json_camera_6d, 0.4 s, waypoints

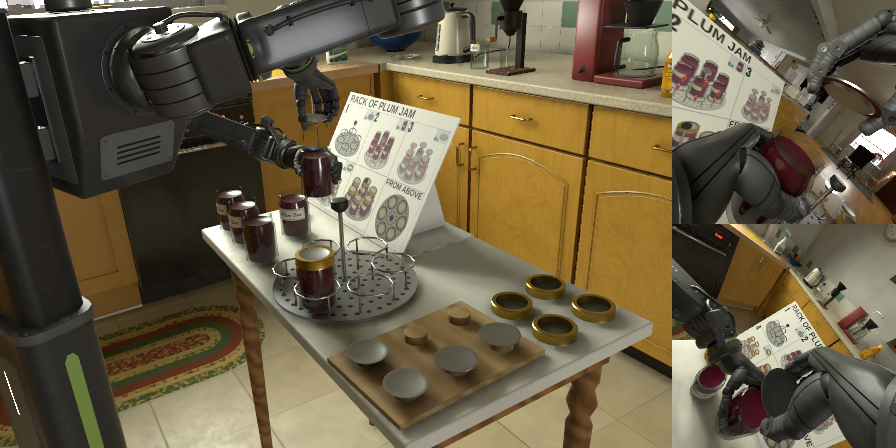R -46 -204 1149, 6 92 39, 44 -38 81, 52, tips 13 8 105, 18 73 105, 3 72 105, -11 68 103, -23 69 92. L -35 -108 1179, 17 53 -83, -99 12 -12, 53, tips 13 -4 104, 17 -69 105, 3 -70 105, -12 -73 102, -23 -74 91. Base. Camera 532, -7 -92 -39
{"right": {"position": [-0.046, -0.204, 1.149], "rotation": [-0.895, -0.121, 0.429, 0.442, -0.379, 0.813], "gripper": 0.052, "thumb": [0.013, 0.008, 0.105], "index": [0.018, 0.073, 0.105], "middle": [0.003, 0.072, 0.105], "ring": [-0.011, 0.068, 0.103], "little": [-0.023, 0.069, 0.092]}, "left": {"position": [-0.035, -0.108, 1.179], "rotation": [-0.039, -0.840, -0.541, -0.985, 0.123, -0.119], "gripper": 0.053, "thumb": [0.013, -0.004, 0.104], "index": [0.017, -0.069, 0.105], "middle": [0.003, -0.070, 0.105], "ring": [-0.012, -0.073, 0.102], "little": [-0.023, -0.074, 0.091]}, "base": [0.000, 0.000, 0.000]}

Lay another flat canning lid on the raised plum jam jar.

{"right": {"position": [-0.046, -0.199, 1.152], "rotation": [-0.895, -0.122, 0.429, 0.441, -0.379, 0.813], "gripper": 0.048, "thumb": [0.013, 0.010, 0.105], "index": [0.017, 0.070, 0.105], "middle": [0.003, 0.072, 0.105], "ring": [-0.011, 0.067, 0.103], "little": [-0.023, 0.069, 0.092]}, "left": {"position": [-0.035, -0.108, 1.179], "rotation": [-0.043, -0.838, -0.543, -0.985, 0.126, -0.118], "gripper": 0.038, "thumb": [0.015, -0.048, 0.094], "index": [0.017, -0.046, 0.100], "middle": [0.004, -0.056, 0.101], "ring": [-0.010, -0.065, 0.101], "little": [-0.021, -0.068, 0.092]}, "base": [0.000, 0.000, 0.000]}
